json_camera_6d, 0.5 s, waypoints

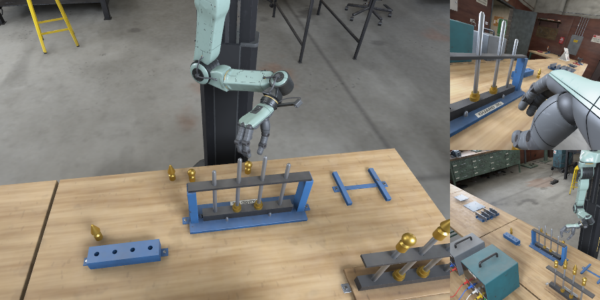R 99 4 1077, -4 96 28, -84 12 -54, 38, tips 19 28 148, 31 85 150, 8 85 150, -13 48 79. Camera 881, 1 -70 -72
{"arm": {"position": [0.099, 0.004, 1.077], "rotation": [0.548, 0.256, -0.797, -0.836, 0.117, -0.537], "gripper": 0.038, "thumb": [0.019, 0.028, 0.148], "index": [0.031, 0.085, 0.150], "middle": [0.008, 0.085, 0.150], "ring": [-0.013, 0.048, 0.079]}}

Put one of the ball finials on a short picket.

{"arm": {"position": [0.090, 0.015, 1.104], "rotation": [0.584, 0.370, -0.723, -0.804, 0.140, -0.577], "gripper": 0.039, "thumb": [0.019, 0.027, 0.148], "index": [0.031, 0.085, 0.150], "middle": [0.008, 0.085, 0.150], "ring": [-0.013, 0.048, 0.079]}}
